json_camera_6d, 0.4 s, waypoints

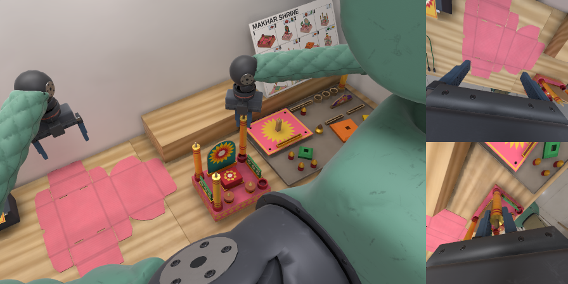R 101 -63 1137, 5 67 74, 98 11 -16, 24. L -426 9 994, 4 67 74, 83 -43 35, 110. Base. Camera 1043, -4 -67 -74
{"right": {"position": [0.101, -0.063, 1.137], "rotation": [0.189, -0.733, 0.653, 0.981, 0.108, -0.162], "gripper": 0.024}, "left": {"position": [-0.426, 0.009, 0.994], "rotation": [-0.557, -0.598, 0.576, 0.830, -0.435, 0.350], "gripper": 0.110}, "base": [0.000, 0.000, 0.000]}

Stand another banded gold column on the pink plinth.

{"right": {"position": [0.100, -0.059, 1.140], "rotation": [0.189, -0.732, 0.655, 0.981, 0.110, -0.160], "gripper": 0.001}, "left": {"position": [-0.425, 0.008, 0.994], "rotation": [-0.557, -0.599, 0.575, 0.830, -0.434, 0.351], "gripper": 0.110}, "base": [0.000, 0.000, 0.001]}
